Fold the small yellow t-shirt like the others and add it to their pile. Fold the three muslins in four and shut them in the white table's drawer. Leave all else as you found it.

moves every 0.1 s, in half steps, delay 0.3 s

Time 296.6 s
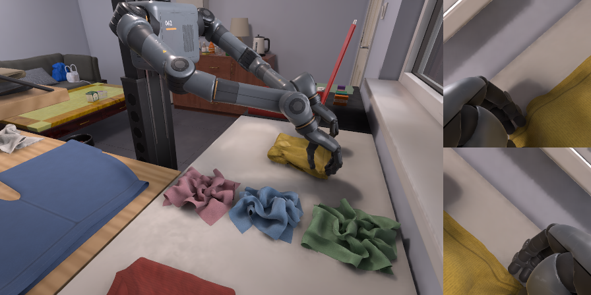C528 R583600404500600500595500468026t517525624i525568625m506568625r486568621e475537437 L604602457499600500412500548026t517474623i525432625m506432624r485431621e540542549

hold
hold
hold
R498498501
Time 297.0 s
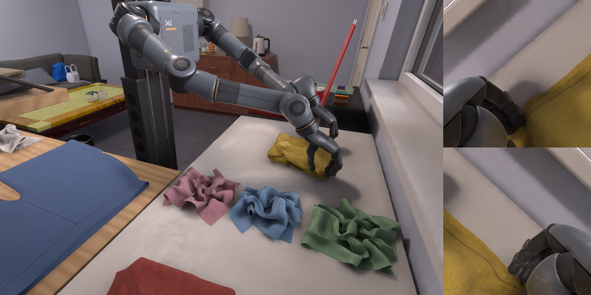C528 R584601404500600500595500468026t517525624i525568625m506568625r486568621e476537437 L604602457500600500412500548026t517475623i525432625m506432624r485431621e540542549

L498498501
hold
R500500500
hold
hold
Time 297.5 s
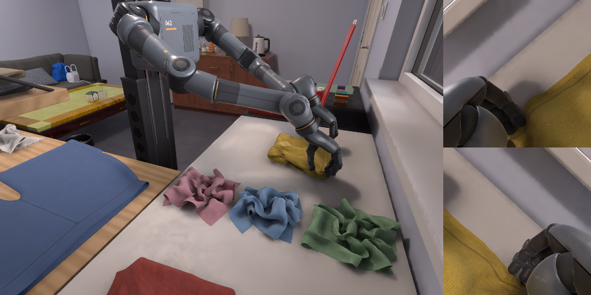C528 R583601404500600500595500468026t517525624i525568625m506568625r486568621e475537437 L604602457500600500412500548026t517475623i525432625m506432624r485431621e540542549

hold
L500500500
R500502500 L500502500
R500504500 L500504500
R501504502 L500506500
R501504502 L500506500
R500504500 L500504500
R497504499 L500504500
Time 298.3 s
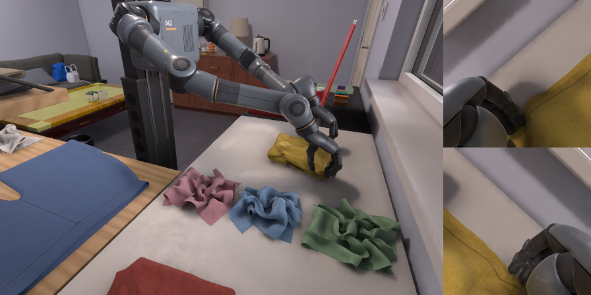C528 R583601404500600500595500468026t517525624i525568625m506568625r486568621e476537437 L604602457500600500412500548026t517475623i525432625m506432624r485431621e540543549

R497504499 L498504501
R499506498 L498504501
R500506500 L500504500
R501504502 L500506500
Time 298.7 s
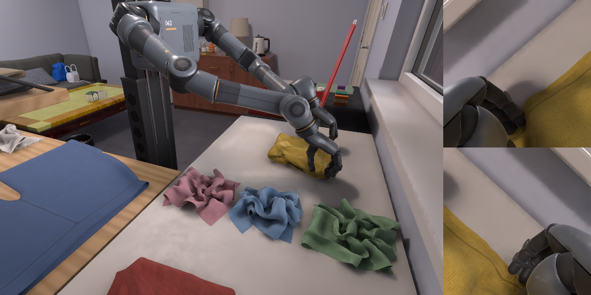C528 R583602405500600500595500468026t517525624i525568625m506568625r486568621e476537438 L604603457500600500412500548026t517475623i525432625m506432624r485431621e539543549

R500504500 L500506500
R500506500t500503499i500497499r500496500 Lt500497500i500502500r500505500
Rt501509498i499493498m500498499r501493500 Lt501488497i499507498m500503499r501506500
R500508500t501514497i499491498m500496499 L500506500t502480494i499511497m500505498
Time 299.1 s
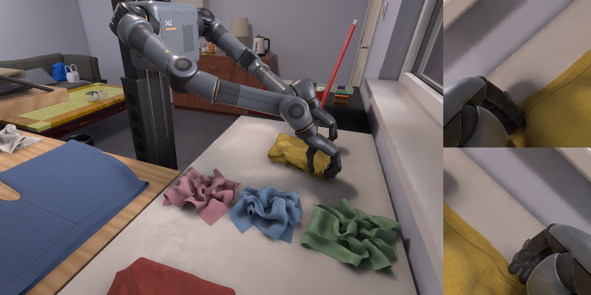C528 R583603405500600500595500468026t517525624i525568625m506568625r486568621e477537438 L604604457500600499412500548026t517475623i525433625m506432624r485431621e539543549

R502506499t502516496i499491498m500495499 Lt502481494i499511497m500506498r500503500
Rt501511497r500498500 Lt501491498i500505499m500503500r500502500
R500504500t500503500i500498500r500498500 L500504500t500501501i500501500r500503500
Rt499497501i500501500r500497500 Lt499504502i500499501r500503500
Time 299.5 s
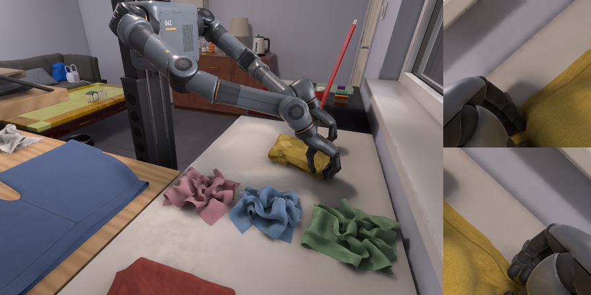C528 R583604405500600500595500468012t517534622i525560623m506565624r486562621e477537439 L604604457500600499412500548006t518461620i525440623m506436623r486437621e539543548

R500504500t499495502i500501501 L500506500t499505502r500503500
Rt499495502i500501501m500499501r500498500 Lt499506502i500498501m500500501
R500506500t499494502i500502501m500500501 Lt499505502r500502500
Rr500498500 Lt499505501i500497501
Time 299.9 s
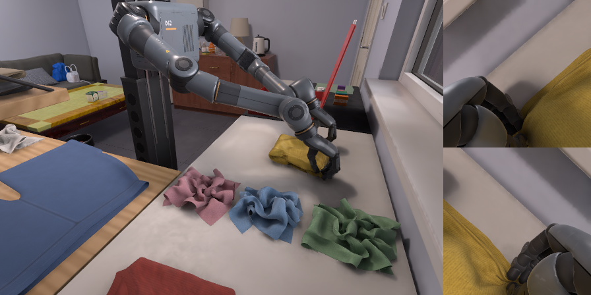C528 R583604405500600500595500468005t518539621i525558623m506563623r486559621e477537439 L604604457500600499412500548004t518460621i525442623m506438623r486440621e539543548

Lt500504501
Rr500499500
Rt500494502i500503501r500503500 Lt500504501i500496501m500499501r500497500
R500506500t500493502i500505501m500502501r499507500 L501506502t500505501i500495501m500498501r499494500
Rt500493502i500505501r499508500 Lt500505501m500497501r499493500
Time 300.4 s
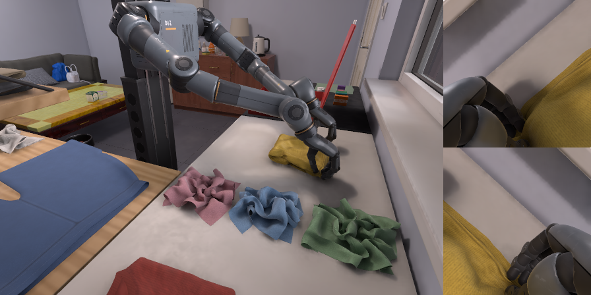C528 R584604405501600500595500468008t517536622i525559624m506562624r487557621e477537439 L604604457500600499412500548010t517466622i525441623m506438623r486442621e539543548

Rt500493501i500505500m500502500 Lt499505501i500496501
Rt499492501 Li500496501m500497501
Rt499494501i500501500m500499500r500499500 Lt500499500i500499500m500499500r500504500
Rt500498501i500501500m500499500r500498500 Lt501492498i500503499m500502499r501506500
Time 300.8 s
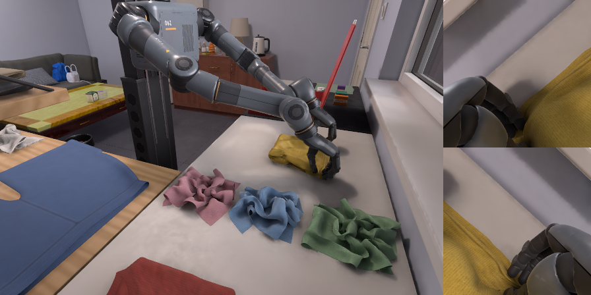C528 R584603405500600500595500468014t517533623i525564624m506564625r486564621e477537439 L604604457500600499412500548016t517469623i525437624m506437624r486436621e539543548

Rt501508498i500496499m500498499r500495500 Lt501485496i499507498m500504499
Rt502516495i499491497m500496498 Lt502481494i499510497m500505499
R499506498t503526490i499486495m500493497 Lt503477490i499513496m500507498
Rt503527488i499485495m500492497 Li499511496r500501500
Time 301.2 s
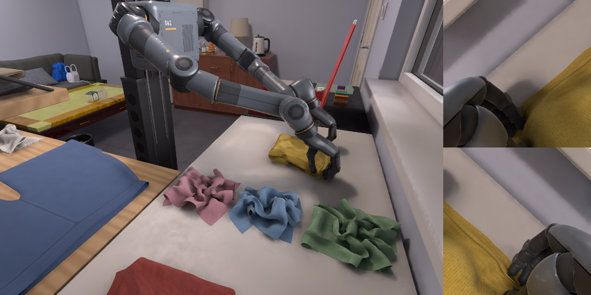C528 R584604405500600500595500468015t517532623i525564624m506564624r486563621e477537439 L604604457500600499412500548008t518463621i525439623m506438623r486440621e539543548

Rt502520491i499488496r500499500 Lt502486494i499510497r500502500
R500504500t502517492i499488496r500498500 Lt501491497i499508498m500502500r500502500
Rt502512495i499490497m500495499r500497500 L500506500t501495499i500506499r500502500
Rt501506498i499493498m500497500 Lt500499500i500504499m500501501r500502500
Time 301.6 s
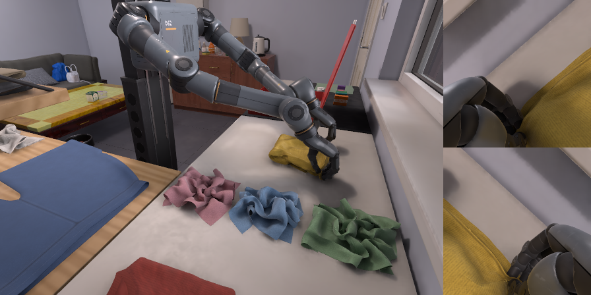C528 R583604405500600500595500468000t518545620i525559623m506559622r486560621e477537439 L604604457500600499412500548000t518456619i525442623m506442622r486442621e539543548

R502506499t500502500i500496499m500498500r500498500 Lt500501501i500503500m500500501r500502500
Rt500499501i500497500r500498500 Lt500503502i500502500r500502500
R500508500t500499501m500499500r500499500 Li500501500r500501500
Rt500496501i500499500m500500501r500501500 Lt500504501i500499500m500498501r500498500
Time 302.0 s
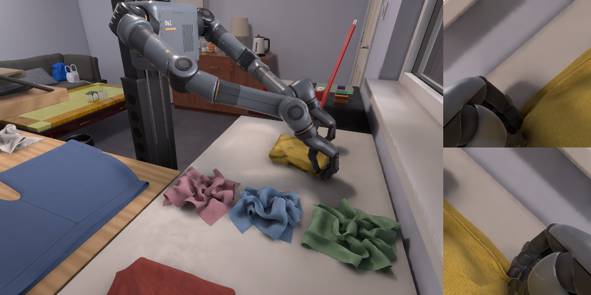C528 R583604405501600500595500468000t517544620i525559623m506558623r487557621e477537439 L604604457500600499412500548000t517457621i525442624m506443623r487444621e539543548

R500508500t500493502i500503501m500502501 Lt500506502i500499501m500499501r500496500
Rt501500500i500499500m500501500r500499500 Lt499507502
Rt501507498i500496499m500499499 Lt499506502m500499501
R499506498t501512496i499493498m500497499 Lt499505501
Rt502519492i499489496m500494498 L501508502t500498500i500501500r500505500
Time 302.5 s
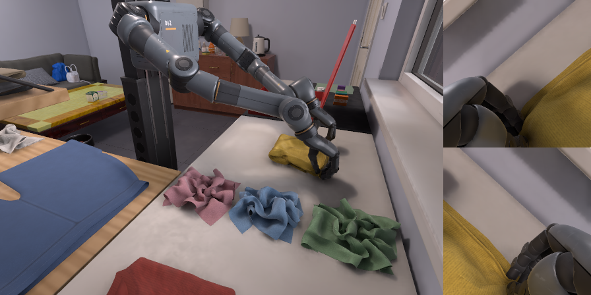C528 R584604405501600500595499468001t517541622i525558624m506559624r487557621e477537439 L604604457500600499412501548003t517462623i524442624m506442624r486442621e539543548

R500508500t503523489i499486494m500493497 Lt501491498i500504499m500501500r501506500
Rt503521490r500499500 L501506502t501486496i499507498m500503499
R499506498t503518491i499488495m500494498 Lt501488496r500503500
Rt505524487i499483493m500492497r500499500 Lt502482492i499512495m500506498r500502500
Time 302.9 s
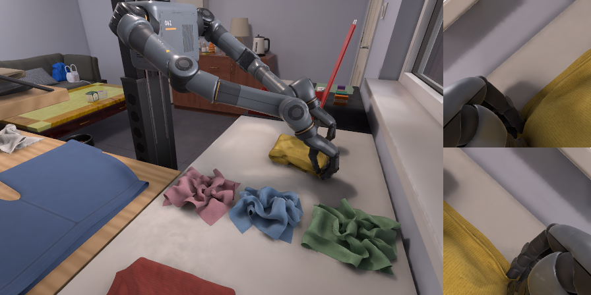C528 R584604405501600500595499468000t517544621i524557624m506557623r487555621e477537439 L604604457500600499412500548004t517464624i524443625m506442624r487444621e539543549

Rt505526485i499482492m500491496r500499500 L500508500t505471485i499518492m500509496r500502500
Rt505526485 Lt505469483i498520491m500509496
Rt505526485r500499500 L501506502
R500508500 Lm500509496
Lt506469483i498521490r500501500
hold
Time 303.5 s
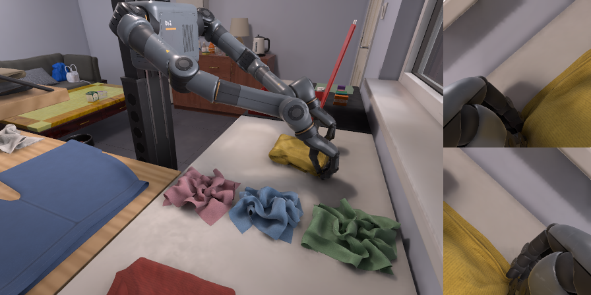C528 R584604405501600500595499468000t516546620i524557624m506557623r487554621e477537439 L604604457500600499412500548000t516457622i524444625m506445624r487449621e539543549

Rm500491496
L500508500
R497506499
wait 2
R496492500 L498494501504500502500
R492478502500500504500 L495480503
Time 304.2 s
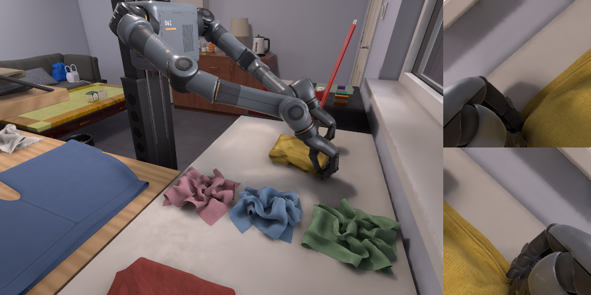C528 R583604405501600500595499468000t516546620i524557624m506557623r487554621e477537439 L604604457500600499412500548000t516457622i524444625m506445624r487449621e539543548

R492468502500500504500 L493470504502500503500
R493464504502500503500 L491468505502500503500
R490466503502500503500 L491466505502500503500
R490466503500500504500 L492468502502500503500m500510495
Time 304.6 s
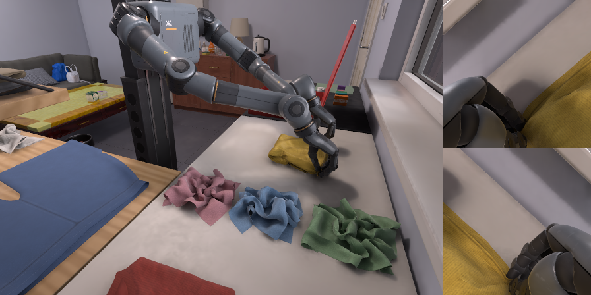C528 R582600405498600500595502468000t516546620i524557624m506557623r487554621e474538436 L602601458498600501412498548000t516457622i524444625m506445624r487450621e540543550

R491468501500500504500 L494470501502500503500
R492470502502500503500 L495470503504500502500
R495480503 L495480503
hold
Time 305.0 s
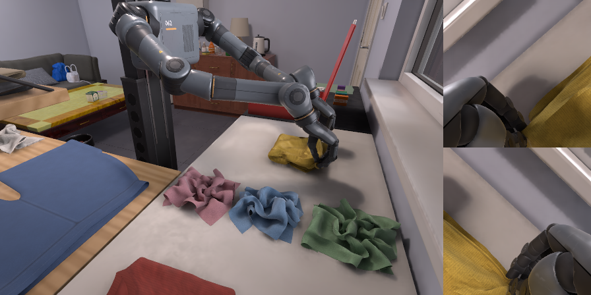C528 R580592406496600501595504468000t516546620i524557624m506557623r487554621e472537432 L601594459496600502412495548000t516457622i524444625m506445624r487450621e542541552

hold
hold
hold
R500500500
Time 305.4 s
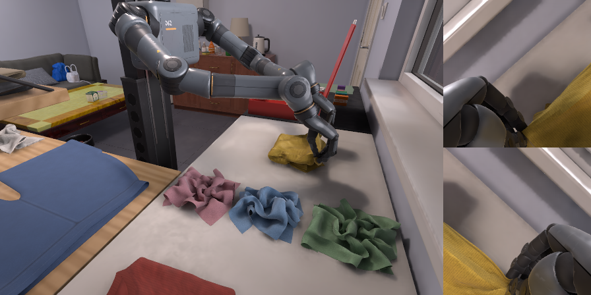C528 R579590406495600502595505468000t516546620i524557624m506557623r487554621e471536431 L600591459495600504412494548000t516456622i524444625m506445624r487450621e542540552

hold
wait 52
R484482508499500498500 L485480507497500499500
R469464514 L471462513496500498500
R461454517500500496500 L464456517498500497500
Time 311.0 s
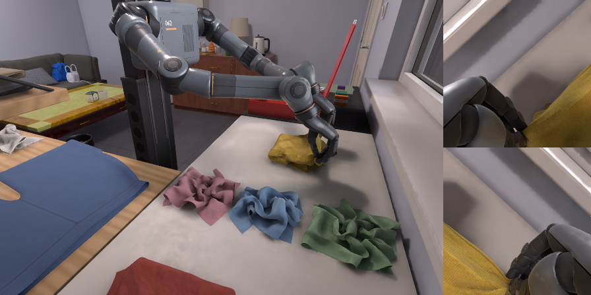C528 R580590406495600502595505468000t516546620i524557624m506557623r487554621e471536432 L600591459495600504412494548000t516456622i524444625m506444624r487450621e542540552

R461454517 L465456516498500497500
R463458515499500498500 L467458515e507498531
R465458516499500498500 L466460513499500498500
R464458517501500497500 L465458516498500497500
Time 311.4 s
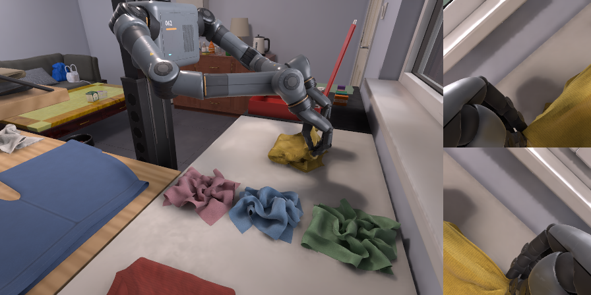C528 R573582409497600501595503468000t516546620i524557624m506557623r487554621e461539425 L594584462498600502412497548000t516456622i524444625m506444624r487450621e543542559

R461458517501500497500i499482492e462496479 L464460517
R459466518499498498500 L461468517499502498500
R457478519499496498500 L461478517499504498500
R457482519 L459484518
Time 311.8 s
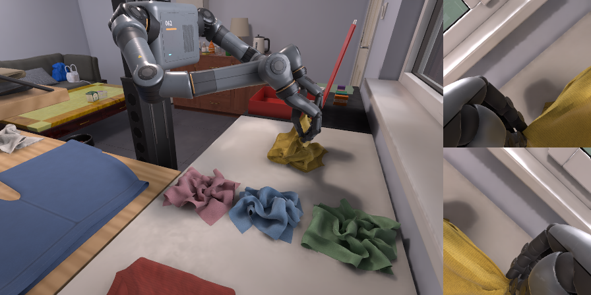C528 R565573413500600500595500468000t516546620i524557624m506557623r487554621e452540421 L587575465500600500412500548000t516456622i524444625m506444624r487450621e544542565

R457482519502498499500 L459482518499502498500
R455482518501496497500 L457482519499504498500
R454482521 L457482519499504498500
R456480520500496500500 L459484518499504498500
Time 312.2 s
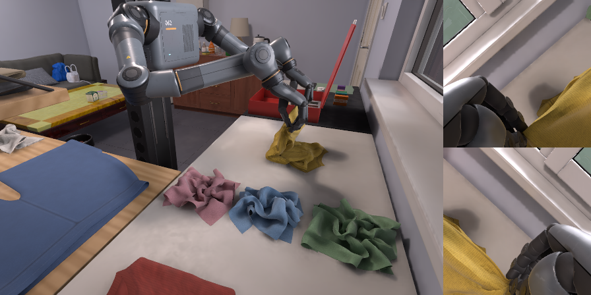C528 R556568417501600499595499470000t516546620i524556624m506557623r487554621e443541418 L578570469501600499413502550000t516456622i524444625m506444624r487450621e543544570

R457484519500496500500 L459486518
R459500518500496500500 L459500518500504500500e496504521
R459516518500496500500 L461512517
R461522517 L464520517500504500500
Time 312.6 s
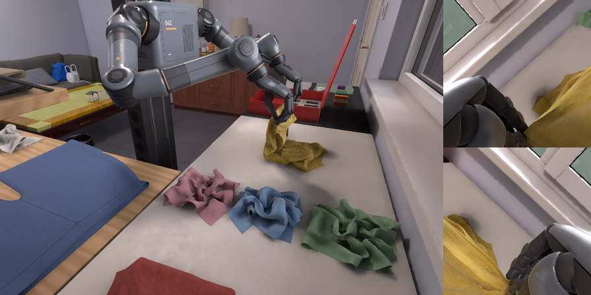C528 R546564421503600499596497473000t516546620i524556624m506557623r487554621e433541417 L569566473503600497415504552000t516456622i524444625m506444624r487450621e541546575

R461522517502496499500 L464520517499504498500
R461522517 L463520515499504498500
R459522518501496502500 L463520515499504498500
R459522518 L463520515
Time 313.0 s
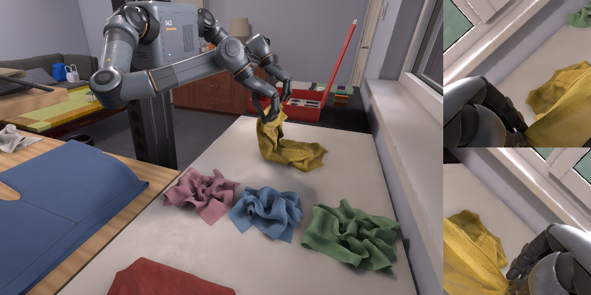C528 R537567425504600499597496475000t516546620i524556624m506557623r487554621e424543417 L560569477503600497416505554000t516456622i524444625m506444624r487450621e539548580

R461522517500496500500 L462520518500504500500
R461522517500496500500 L461518517
R461522517500496500500 L461522517499504498500
R463528515 L464528514
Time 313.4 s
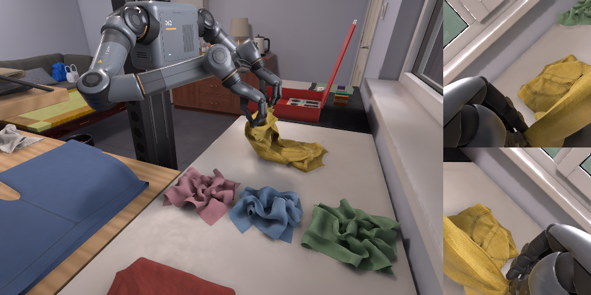C528 R528572429503600499597497478000t516546620i524556624m506557623r487554621e414544419 L552573480505600496418506556000t516456622i524444625m506444624r487450621e536551585

R464534517500498500500 L467534515e486508520
R464538517500498500500e458498511 L467536515e486508520
R464538514500498500500 L467536515499500498500e481510519
R464536514502498499500 L464536514e479512520
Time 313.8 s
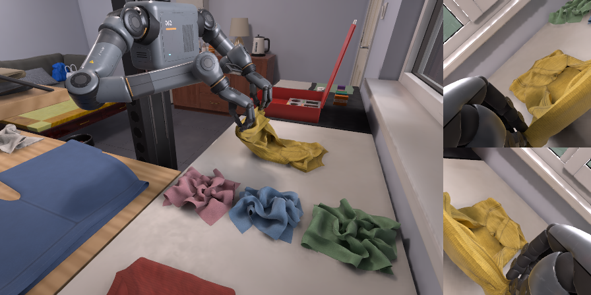C528 R520578432504600499598496480000t516546620i524556624m506557623r487554621e405545422 L544579484505600495419507558000t516456622i524444625m506444624r487450621e532553589

R465536516501498497500 L464536514e480512517
R465536516499498498500 L467536515e482510516
R467536515500498500500 L469536514
R471536513 L471534513
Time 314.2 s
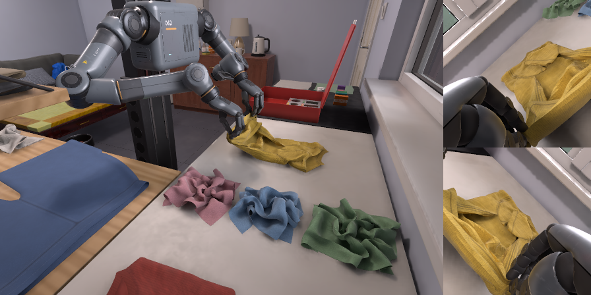C528 R512586436504600499598496482000t516546620i524556624m506557623r487554621e396544425 L536587487506600495419508558000t516456622i524444625m506444624r487450621e528556593

R474536511 L474534511
R476534510 L476534510
R477532509 L477532509
R485520507 L487518506
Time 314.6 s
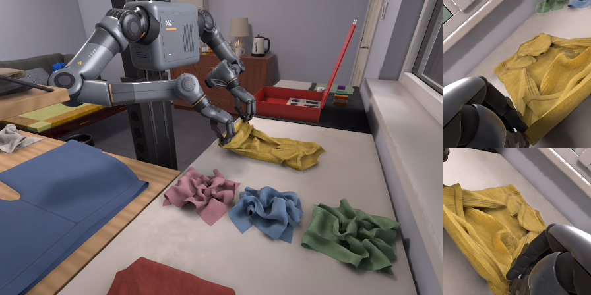C528 R505594439505600499598495483000t516546620i524556624m506557623r487554621e389545429 L530595490506600495419508558000t516456622i524444625m506444624r487450621e524558596

R495508503 L497506502
hold
hold
hold
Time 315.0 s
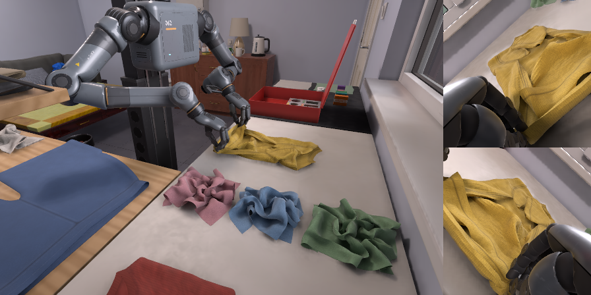C528 R501600440505600499598495483000t516546620i524556624m506557623r487554621e386546432 L526600492506600495419508558000t516456622i524444625m506444624r487450621e521559597

L500498500499500498500
hold
hold
hold
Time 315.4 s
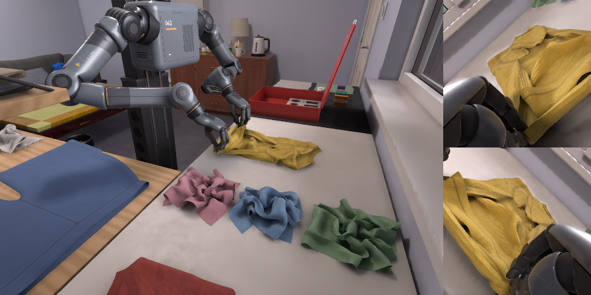C528 R502600440505600499598495483000t516546620i524556624m506557623r487554621e386546432 L526600492506600495419508558000t516456622i524444625m506444624r487450621e521559598

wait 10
R498500501 L498502501
R496500500t504519490i499487494m500493497r500501500 L497502502t505477489i499516493m500508497r500499500
R496500500t502503499i500496499m500499500r500504500 L495502503t502494498i500505498m500501499r499494500
R496500500t501490503i500503501m500502501r499506500 Lt501506501i500499500m500498500r499493500
R494502501t501484503i501507501m500506501r499508500 L497502502t501514502i501493500m500493500r499489500
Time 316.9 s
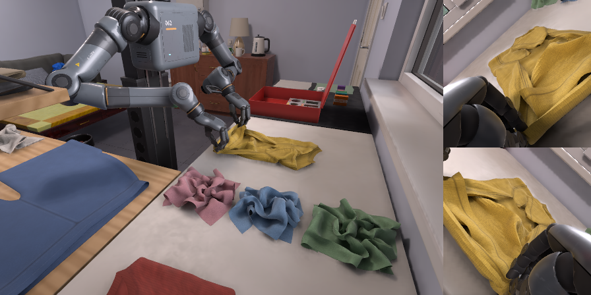C528 R501600441505600499598495483000t516546620i524556624m506557623r487554621e386545432 L526600492507600495419509558000t516456622i524444625m506444624r487450621e521559598

Rt501487503i500504501m500503501r500503500 L497502502t501510502i500497500m500497500r500496500
R497500502t500489501i501507500m500506500r499506500 L494500501t500511501i501493500m500494500r499494500
R496500500t500497500i500502500m500502500r500502500 L496500500t500503500i500498500m500498500r500498500
R494502501t500495500i501506500m500506500r499507500 L497502502t500506500i501493500m500493500r499492500
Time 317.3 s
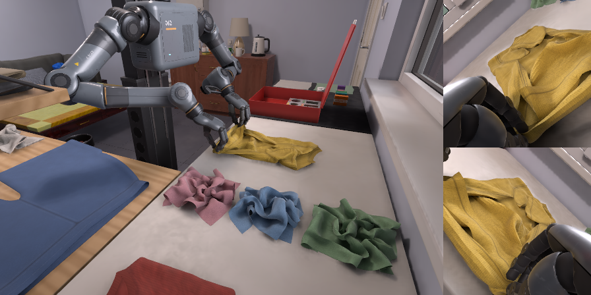C528 R500600441505600499598495483009t517535623i525561625m506561625r486561621e385545432 L525601492507600495419509558008t517465623i525441624m506440624r486440621e521559598

R494500501i500504500 L495502503
R490498503 L489498504t500504500
R484496505r500501500 L484496508e499500503
R481494507 L482496509e499500503
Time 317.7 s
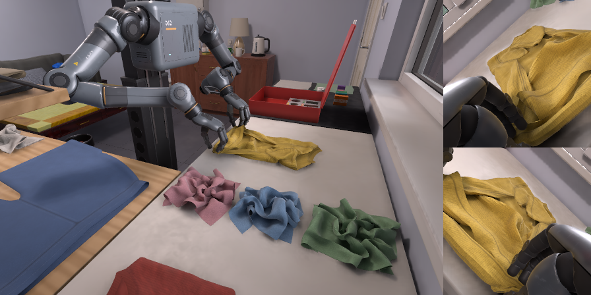C528 R499600441505600499598495483022t517528624i525566625m506566625r486566621e384545433 L524601493507600495419509559021t517472624i525435625m506435624r486434621e520560598

R481494507 L482494509e495500503
R481496507 L482494509e493502504
R483494506 L483494506e495502503
R490482503501498502500 L490484503501500502500
